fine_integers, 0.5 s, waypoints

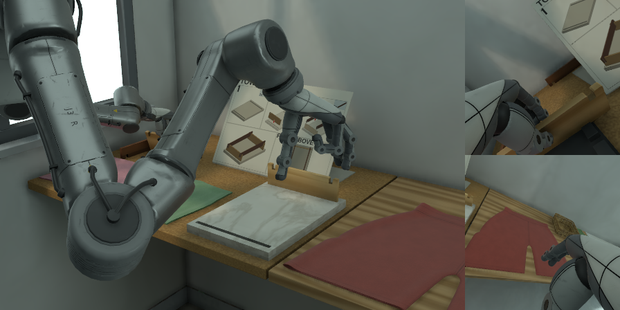R 472 -382 323, 0 0 -100, 100 0 0, 104, tips 9 -10 133, 26 112 135, 7 113 135, -11 44 72. L 543 623 67, 25 13 -96, -85 -45 -28, 5, tips 17 -40 134, 26 -61 135, 7 -61 135, -11 -45 63. Base. Camera -22 -1187 672, 38 87 -33, 91 -40 -2
47209,-38199,32316,-22198,-22203,22,10370,875,-1007,13303,2585,11217,13495,653,11268,13535,-1087,4369,7165,54326,62338,6704,-24744,14943,-2182,516,1679,-3964,13368,2560,-6105,13492,716,-6096,13522,-1117,-4451,6307,0,0,0

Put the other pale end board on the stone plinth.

47156,-38176,32358,-22198,-22209,8,10370,877,-993,13308,2591,11222,13493,655,11266,13535,-1085,4369,7155,53707,55088,11468,-25005,15078,-1936,0,1679,-5464,12867,2341,-5280,13170,615,-5342,13183,-1118,-4713,6041,0,-5,-3
